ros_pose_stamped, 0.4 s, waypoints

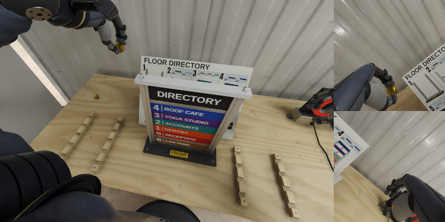R 526 -266 235, 41 -3 -91, 90 20 39, 24, tips 15 27 124, 24 66 125, 7 67 125, -10 40 67, -21 39 59. L 444 320 360, 34 8 -94, -93 -12 -35, 19, tips 15 -28 124, 24 -61 125, 7 -61 125, -10 -43 56, -22 -42 51. Base. Head 23 50. Camera 121 30 544, 59 25 -76, 39 -92 0
right_pose: {position: {x: 0.5260, y: -0.2657, z: 0.2347}, orientation: {x: 0.620, y: 0.756, z: 0.119, w: 0.172}}
right_gripper: {position: 0.0241}
right_thumb: {thumb_x: 0.0150, thumb_y: 0.0271, thumb_z: 0.1242}
right_index: {index_x: 0.0241, index_y: 0.0659, index_z: 0.1249}
right_middle: {middle_x: 0.0066, middle_y: 0.0666, middle_z: 0.1250}
right_ring: {ring_x: -0.0099, ring_y: 0.0397, ring_z: 0.0666}
right_little: {little_x: -0.0214, little_y: 0.0392, little_z: 0.0593}
left_pose: {position: {x: 0.4437, y: 0.3202, z: 0.3603}, orientation: {x: -0.741, y: 0.648, z: -0.103, w: 0.144}}
left_gripper: {position: 0.0186}
left_thumb: {thumb_x: 0.0151, thumb_y: -0.0277, thumb_z: 0.1242}
left_index: {index_x: 0.0236, index_y: -0.0612, index_z: 0.1248}
left_middle: {middle_x: 0.0066, middle_y: -0.0614, middle_z: 0.1251}
left_ring: {ring_x: -0.0101, ring_y: -0.0427, ring_z: 0.0557}
left_little: {little_x: -0.0218, little_y: -0.0420, little_z: 0.0508}
base: {forward: 0.0000, left: 0.0000, turn_left: 0.000}
head: {pan: 0.402, tilt: 0.868}

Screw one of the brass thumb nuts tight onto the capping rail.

right_pose: {position: {x: 0.5261, y: -0.2661, z: 0.2344}, orientation: {x: 0.620, y: 0.756, z: 0.119, w: 0.172}}
right_gripper: {position: 0.0240}
right_thumb: {thumb_x: 0.0149, thumb_y: 0.0272, thumb_z: 0.1241}
right_ring: {ring_x: -0.0103, ring_y: 0.0394, ring_z: 0.0663}
right_little: {little_x: -0.0213, little_y: 0.0392, little_z: 0.0594}
left_pose: {position: {x: 0.3823, y: 0.2243, z: 0.3945}, orientation: {x: -0.770, y: 0.637, z: -0.019, w: 0.015}}
left_gripper: {position: 0.0039}
left_thumb: {thumb_x: 0.0160, thumb_y: -0.0432, thumb_z: 0.1199}
left_index: {index_x: 0.0224, index_y: -0.0551, index_z: 0.1229}
left_middle: {middle_x: 0.0061, middle_y: -0.0526, middle_z: 0.1212}
left_ring: {ring_x: -0.0100, ring_y: -0.0427, ring_z: 0.0555}
left_little: {little_x: -0.0214, little_y: -0.0417, little_z: 0.0511}
